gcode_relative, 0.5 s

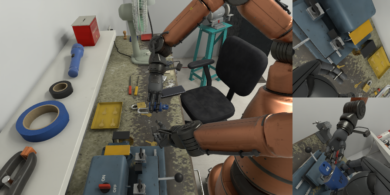R 548 -49 272, 13 16 -98, 13 98 18, 38, tips 7 24 106, 21 74 107, 2 76 110, -8 34 56. L 547 37 240, 35 -92 -16, -16 -23 96, 28, tips 13 -19 104, 19 -60 105, 5 -60 105, -8 -34 55. Camera 546 473 768, 5 -75 -66, -100 -1 -7

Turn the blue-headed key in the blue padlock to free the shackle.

T1 G91 G1 X-37.8 Y33.1 Z41.5 A-6.2 B-2.0 C19.8 S23.6
T2 G91 G1 X-5.9 Y52.7 Z21.6 A-1.5 B-1.4 C-19.8 S28.2
